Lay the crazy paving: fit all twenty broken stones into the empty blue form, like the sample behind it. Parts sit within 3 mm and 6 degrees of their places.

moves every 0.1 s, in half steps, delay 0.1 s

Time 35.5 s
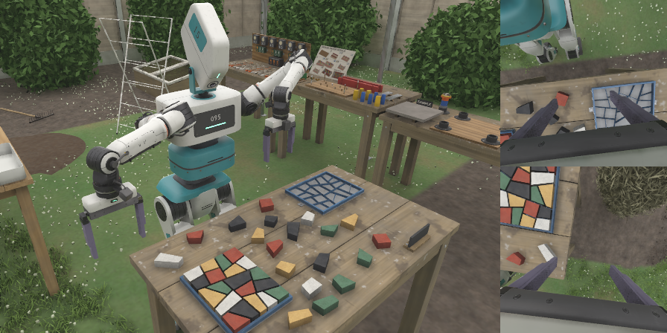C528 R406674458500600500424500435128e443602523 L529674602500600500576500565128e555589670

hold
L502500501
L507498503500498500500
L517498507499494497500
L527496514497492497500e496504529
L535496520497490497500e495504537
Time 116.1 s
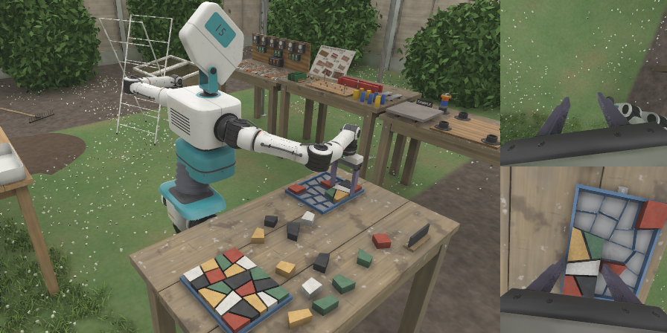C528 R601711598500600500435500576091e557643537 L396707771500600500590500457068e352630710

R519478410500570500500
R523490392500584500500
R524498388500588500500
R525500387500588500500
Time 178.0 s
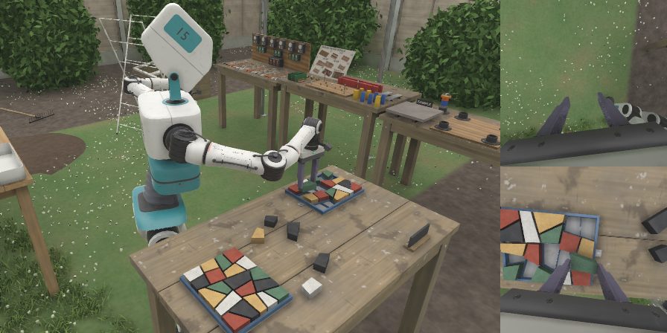C528 R560703592500600500420500439065e517648531 L411707757500600500575500433068e352631712

R501514503
R498506499500500500500
hold
R500498500
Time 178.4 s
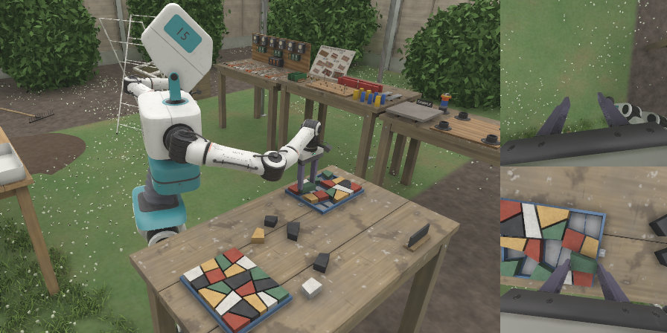C528 R560705593500600500422500437065e517649532 L411707757500600500575500433068e352631712

hold
R499502502
R496508505
R493522506
R497538503
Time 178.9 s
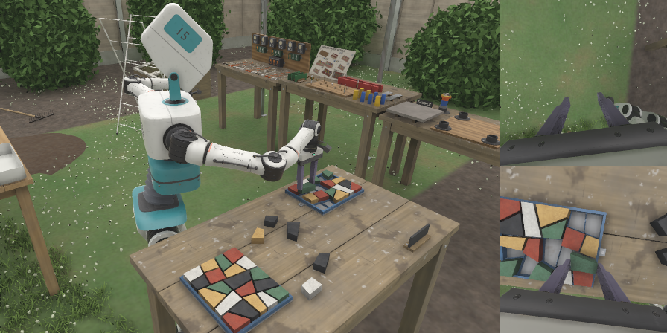C528 R559707594500600500422500437065e517650533 L411707757500600500575500433068e352631712

R500540500
R500528500
R500512500
hold
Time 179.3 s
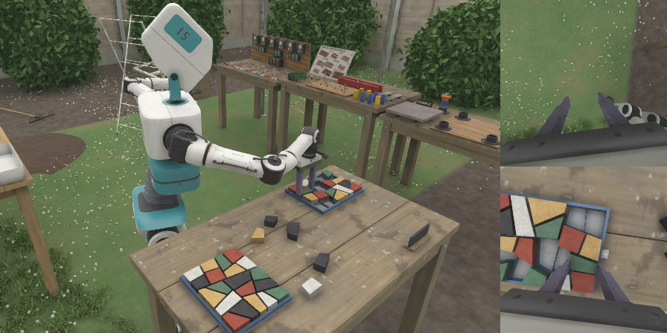C528 R559714594500600500422500437065e516653533 L411706757500600500575500433068e352631712

hold
hold
R500500500500498500515
hold
hold
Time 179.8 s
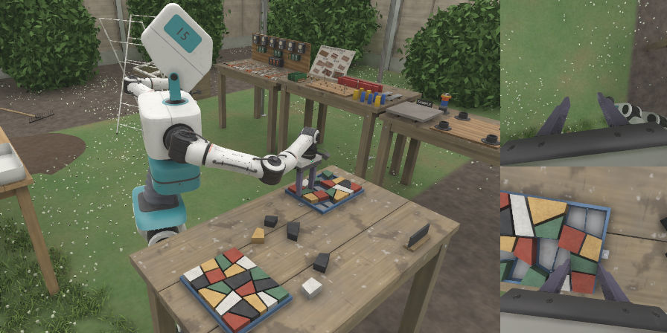C528 R559714594500600500423500437065e516653533 L411707757500600500575500433068e352631712

hold
hold
hold
R497490497
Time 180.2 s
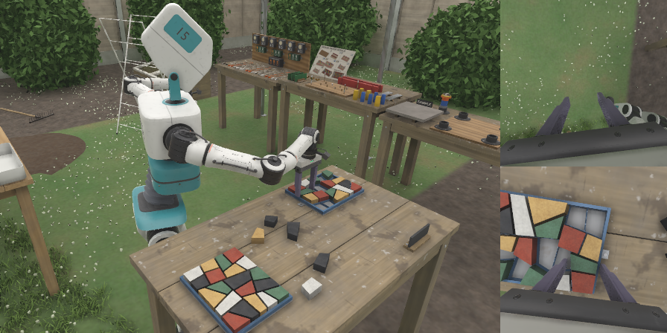C528 R559714594500600500423500437080e516653533 L411707757500600500575500433068e352631712

R492470492500498500500
R480462472500490500500
R456468440500478500500
R437480414499470502500
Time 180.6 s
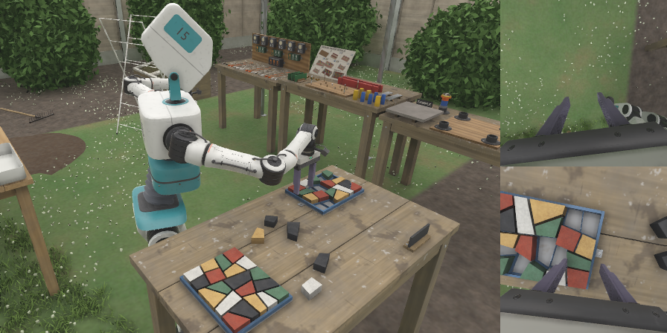C528 R556708590501600500426501432080e516652529 L411707757500600500575500433068e352631712

R427492403499466502500
R422500399499464502500
R423502397499462502500
R423500397499462502500
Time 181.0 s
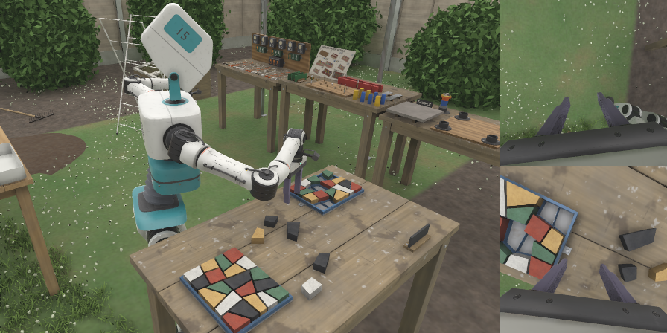C528 R542706572501600500443501418080e509651505 L411707757500600500575500433068e352631712

R421500396498462504500
R421502396498462504500
R423502397499464502500
R424502399499464502500
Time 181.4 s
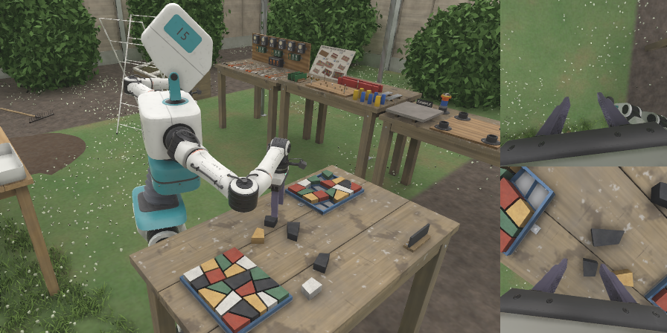C528 R523707547501600500472500404080e493646482 L411707757500600500575500433068e352631712

R425502402499464502500
R436506416499470502500
R452512435499478502500
R472516459499486502500
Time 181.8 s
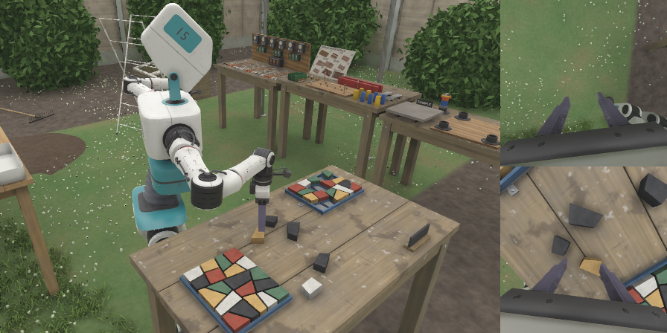C528 R509707527501600500496500400080e468634466 L411706757500600500575500433068e352631712

R487518484499494502500
R497514497
R500508500
hold
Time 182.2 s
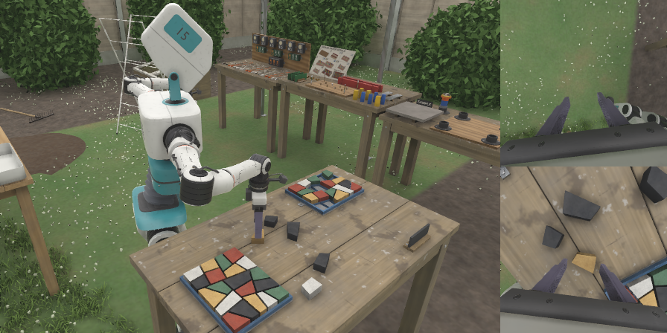C528 R506711524500600500500500400080e462630464 L411707757500600500575500433068e351631712

hold
R498510499
R496522500
R497524501
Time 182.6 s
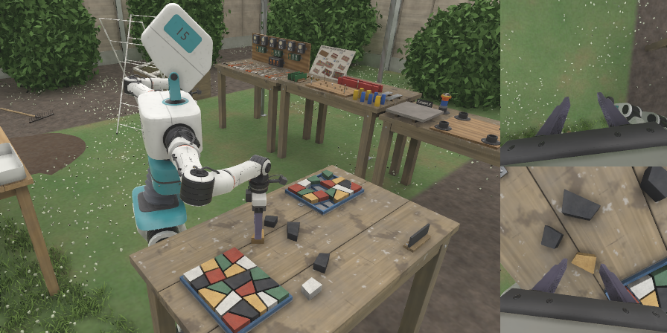C528 R506712523500600500500500400080e462630464 L411707757500600500575500433068e351631712

R500518500
R500510500
hold
hold
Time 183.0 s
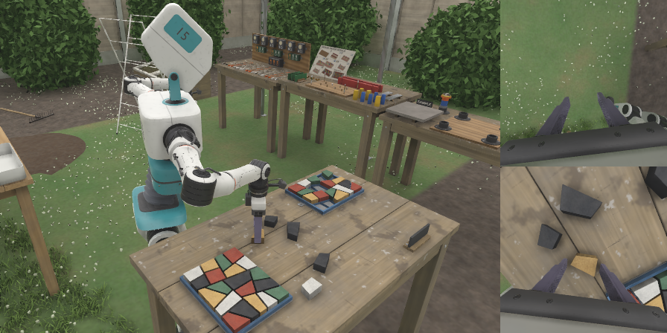C528 R505716524500600500500500400080e463630464 L411707757500600500575500433068e352631712

hold
R500500500500500500460
R501500498500500500460
R501500498500500500460
R500500500
R500500500500500500460
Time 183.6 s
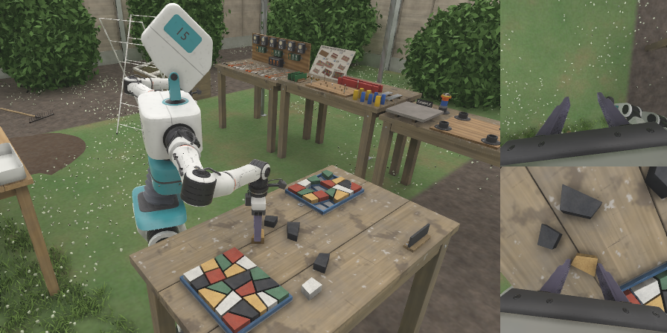C528 R505716523500600500500500400063e463630464 L411707757500600500575500433068e352631712

R500500500500500500490
R500486500500500500490
R501462503500500500490
R513444515500512500500
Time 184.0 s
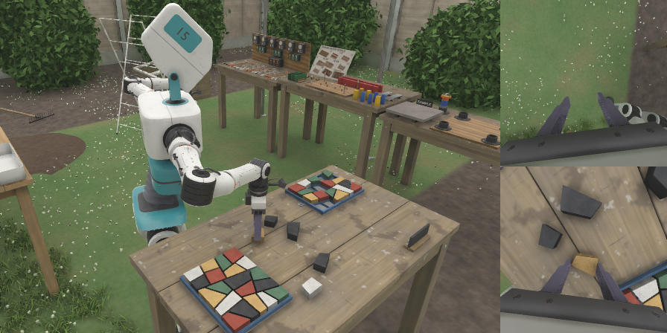C528 R505714523500600500500500400061e462630464 L411706757500600500575500433068e352631712

R532436538500532500500
R555446565500554500500
R573470588500572500500
R584490602500582500500e629562580
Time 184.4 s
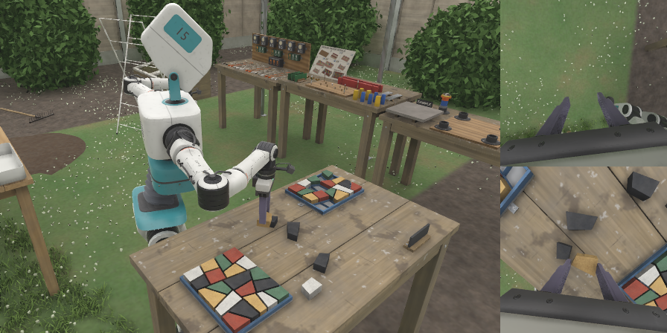C528 R514702534500600500471500404061e472636468 L411706757500600500575500433068e352631712

R587498605501586498500
R587498605501588498500
R585500605501588498500
R587500605501586498500
